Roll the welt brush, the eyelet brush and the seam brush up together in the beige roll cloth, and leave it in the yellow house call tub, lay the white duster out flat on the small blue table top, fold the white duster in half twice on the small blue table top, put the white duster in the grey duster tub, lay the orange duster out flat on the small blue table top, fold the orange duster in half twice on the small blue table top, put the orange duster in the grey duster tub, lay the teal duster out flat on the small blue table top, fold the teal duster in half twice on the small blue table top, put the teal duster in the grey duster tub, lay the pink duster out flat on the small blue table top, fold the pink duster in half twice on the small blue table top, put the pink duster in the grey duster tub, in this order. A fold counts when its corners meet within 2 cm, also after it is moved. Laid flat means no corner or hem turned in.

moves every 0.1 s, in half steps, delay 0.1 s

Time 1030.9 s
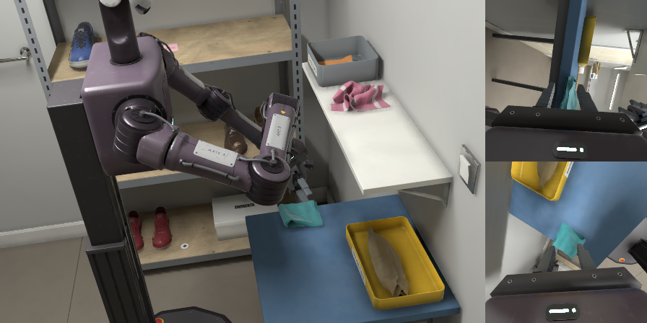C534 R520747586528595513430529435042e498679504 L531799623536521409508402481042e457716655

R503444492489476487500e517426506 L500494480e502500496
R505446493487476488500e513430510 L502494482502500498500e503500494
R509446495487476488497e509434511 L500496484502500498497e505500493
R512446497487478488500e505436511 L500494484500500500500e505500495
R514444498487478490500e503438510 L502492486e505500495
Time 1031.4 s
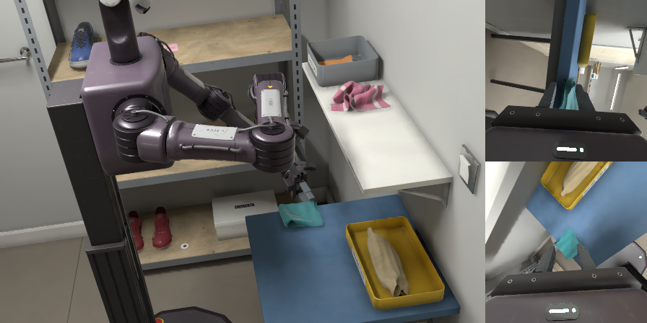C534 R522732584537593510451528418041e501660506 L532799619537521409507402480038e457716655

R514444498487476490500e499442508 L499494490e502500496
R514446500487476490500e497442510 L497494494500500500492
R516442502487476490500e490426513 L495494495
R520440504485474490500e486420514 L496492496500500500494
R521438507485474490500e482422520
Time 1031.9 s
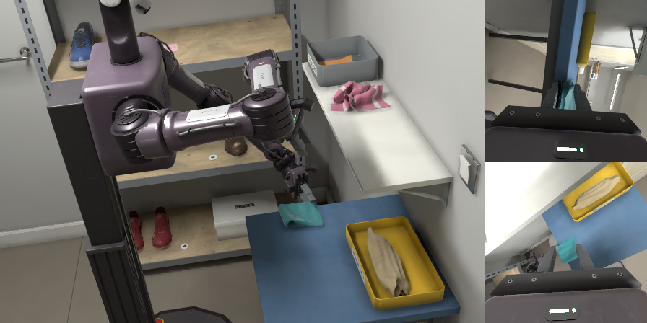C534 R527717585543590507474520405039e499640509 L533798618536521409508402481024e457716657

R522444505485476492500e478426518 L496494498500500500490
R518456504489482495500e480444514 L496494496500500500490
R512470501493488495500e487466511 L496494496500500500504
R504484500e493484505
L496496498
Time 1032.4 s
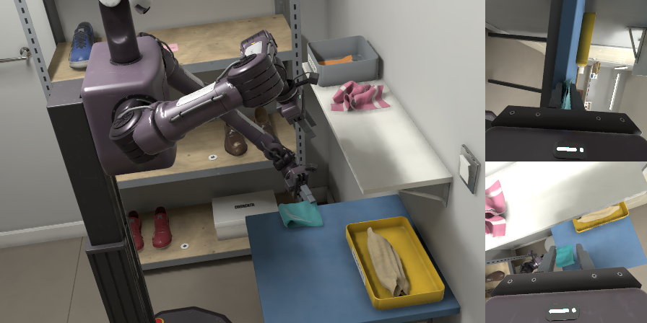C534 R532706587547588505490511401039e495627512 L533798617536521409508402481014e457716658

hold
L496496498502500498491
L496496498502500498491
L496494500500500500491
L496494500500500500494
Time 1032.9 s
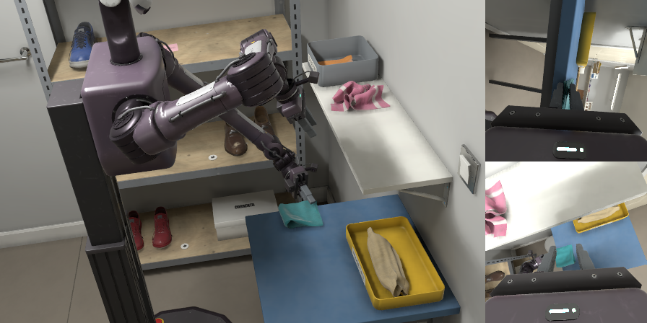C534 R532706587547588505490511401039e495627512 L533798618536521409507402480009e456715659

L496496498500500500500
hold
hold
hold
hold
L496496498500500500490
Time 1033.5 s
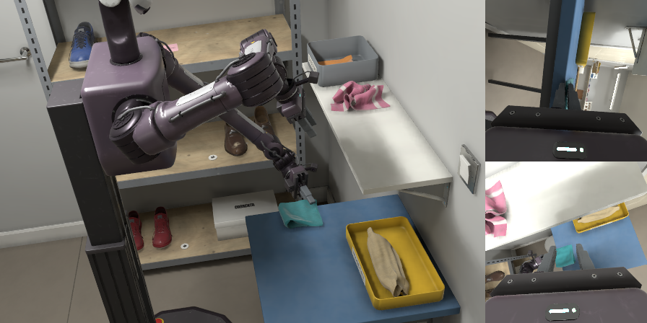C534 R532706587547588505489511401039e495627512 L533797618536521409507402481005e456716658

hold
hold
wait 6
L496494498508500501500
L494484497516500502500
L491472495526500503500
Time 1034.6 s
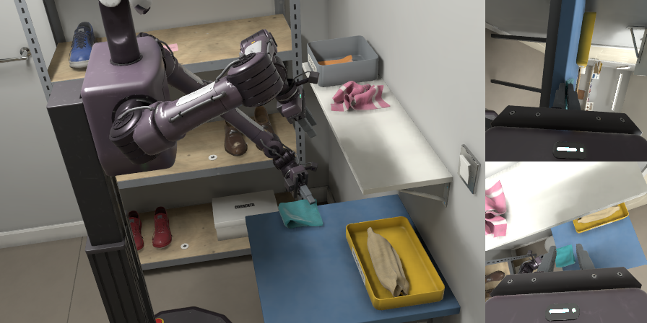C534 R532706587547588505489511401039e495627512 L533796617536526410508403475004e454713666

L489466495532500504500
L487462494534500504500e476454568
L487460494536502504500e482456552
L484460496536502504500
L484462498536500504500
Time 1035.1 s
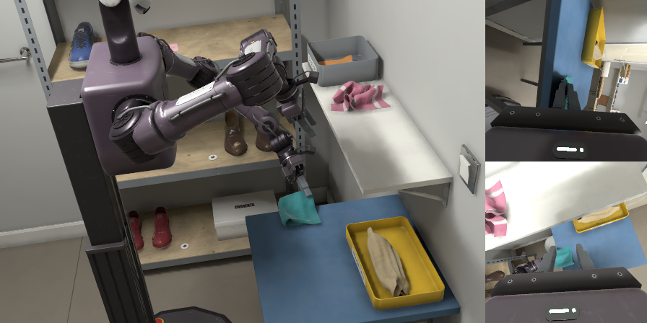C534 R532706587547588505489511401039e495627512 L529787617535555424512417446004e446700686

L482460500536500504500
L482456502536502504500
L482456502536502506500
L482456500536500506500
L480454500534500504500
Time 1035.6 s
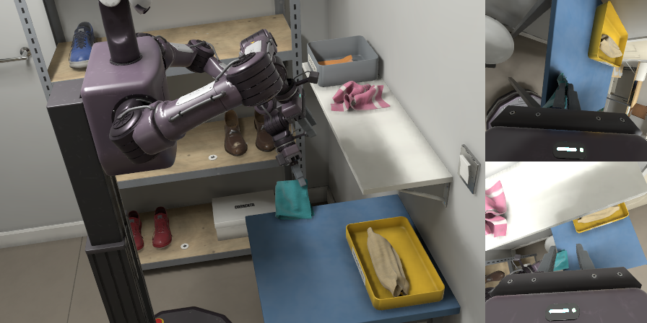C534 R532706587547588505489511401039e495627512 L525775618532578446515440421004e446689693

L480454502532500504500
L480456502528500503500
L480458502524498503500
L479458506522492505500
L479458510519484506500
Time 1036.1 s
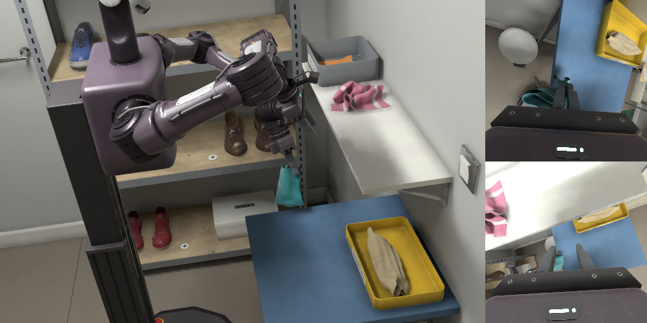C534 R532706587547588505489511401039e495627512 L519763619530590468519462410004e449683694

L476462513519476506500
L476466515517472506500
L480466518515468506500
L480468520515466506500
L482468520513466506500e532480488
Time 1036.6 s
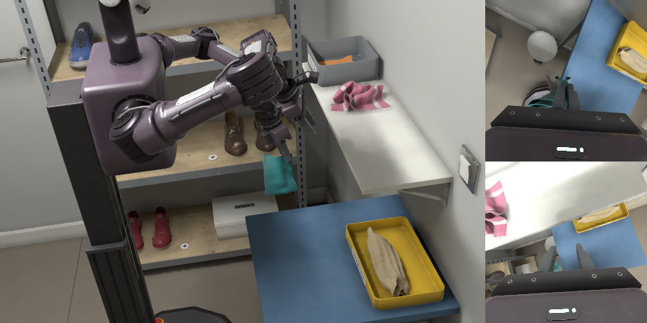C534 R532706587547588505489511401039e495627512 L513754624531595491545477414004e453680692

L484470518511466505500e538466484
L485468520509464505500e536460486
L487468521510464503500e534460486
L489468521506464501500e528454485
L493468521504464500500e523442491
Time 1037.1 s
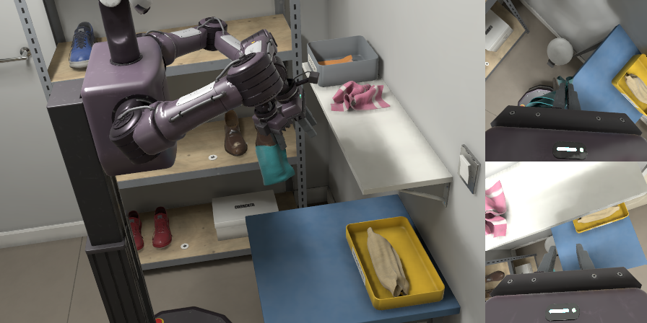C534 R532706587547588505489511401039e495627512 L510745630528596509572485432004e461669689

L495470524502464498500e515446496
Re500500500 L495474522500462496500e509452495
Re500502498 L494478519498462496500e507456495
L496478520498464496500e505460495
L496478520498464496500e502466496
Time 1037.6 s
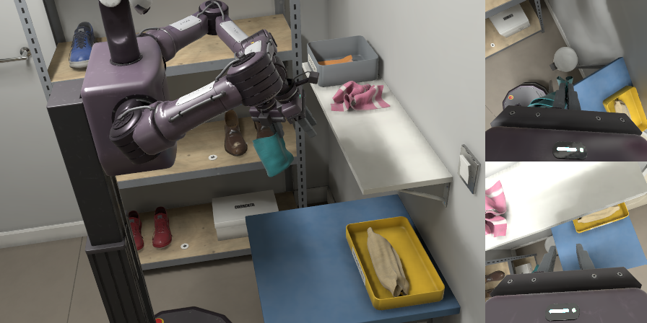C534 R532706587547588505490511401039e495626512 L510739637526595518590483460004e463655688

L496478520497464494500e501466494
L495476522497464494500e496464498
L495474524498464496500e496466498
L495472526498464496500e494464497
L495470526499466494500e490462499
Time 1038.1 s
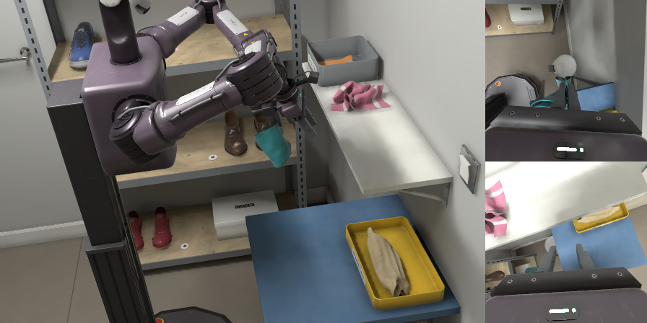C534 R532706587547588505489511401039e495626512 L509732644524594524597477494004e461645688

L493466525499472494500e486462500
L493462527500478496500e484466502
L495458528500488500500e477464503
L497452528502496502500e476460501
L502442530510508503500e479448491
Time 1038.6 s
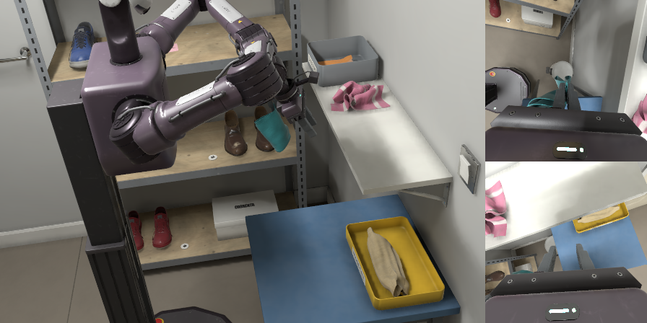C534 R532706587547588505489511401039e495626512 L508722652521594528596475510004e455635690

L508434531515518508500e484438480
L512428532519522510500e488432468
L515426530523524511500e488432462
L517422530523526509500e486436462
L519420530521526507500e480440463
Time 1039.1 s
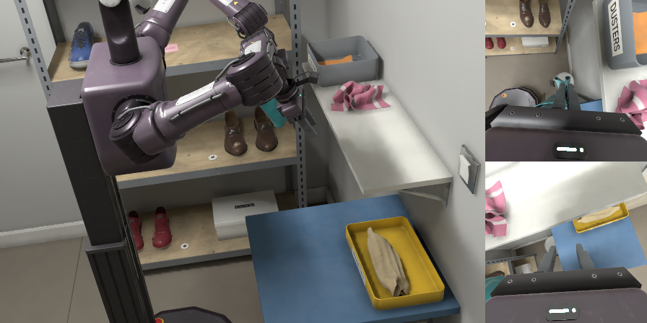C534 R532706586547588505489511401039e495626512 L512702661521589540598484485004e449616682

L519418526518524504500e473448471
L519414524516522500500e470462478
L520408522517522496500e466466484
L519406522517524496500e463468486
L520404518517524496500e465472488
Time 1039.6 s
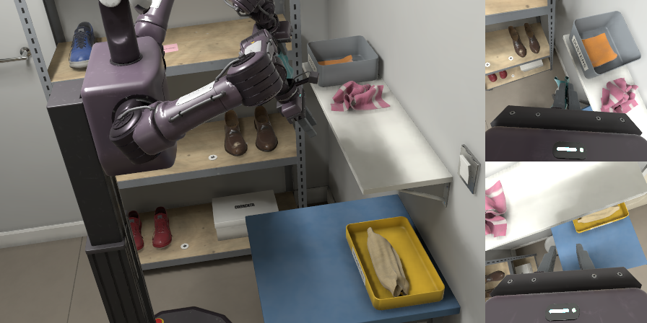C534 R532706587547588505490511401039e495626512 L518678669531582548591488461004e438605677

L522406519517524496500e469478488
L524414517515522494500
L524426515513518495500
L526444515510512497500
L531460514506508497500
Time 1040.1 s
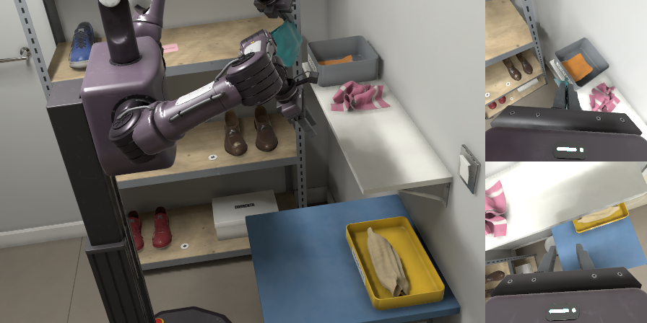C534 R532706587547588505489511401039e495626512 L525657675543575551582490444004e432601675

L541476513
L553486514
L567490516e548498471
L575490517
L573492513
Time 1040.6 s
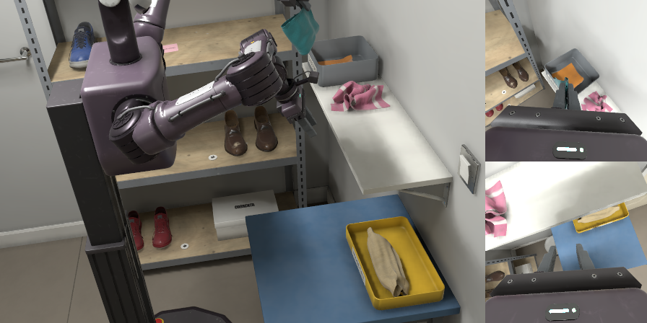C534 R532706587547588505489511401039e495626512 L542653680544574551582490443004e442601669

L567494512
L549494510
R496498498 L532496504
L512496501
hold
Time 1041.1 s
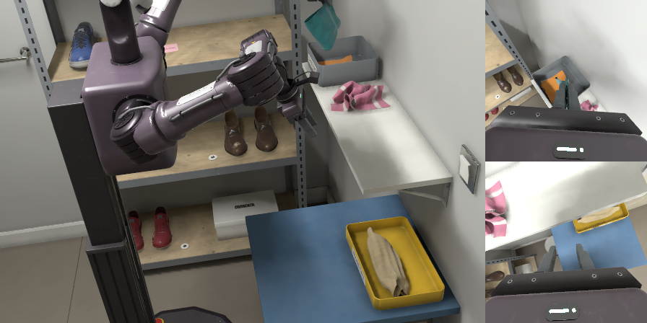C534 R532706587547588505489511401039e495626512 L555652683544574551582490443004e451603664

hold
L496498496
hold
hold
L498498496
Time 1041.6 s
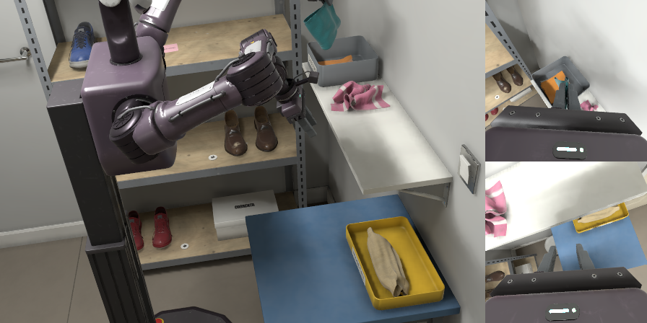C534 R532706587547588505489511401039e495626512 L555652682545574551581490443004e451603664

L497498494
hold
hold
hold
hold
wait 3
